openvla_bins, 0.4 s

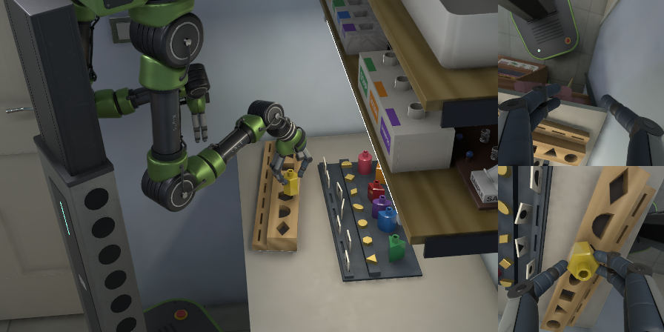R 122 27 1951, 5 81 58, -92 26 -28, 36, tips 0 -27 145, 12 26 146, -12 27 147. L -157 -110 2160, 5 81 59, -19 -57 80, 60, tips 0 39 145, 12 -38 146, -12 -38 146. Base. Camera 2108, -5 -81 -59

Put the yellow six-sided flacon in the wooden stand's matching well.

121 134 139 126 125 127 43 128 128 128 128 128 128 128 128 128 128 128 128 128 128 128 121 128 128 128 128 128 128 128 128 128 128 128 128
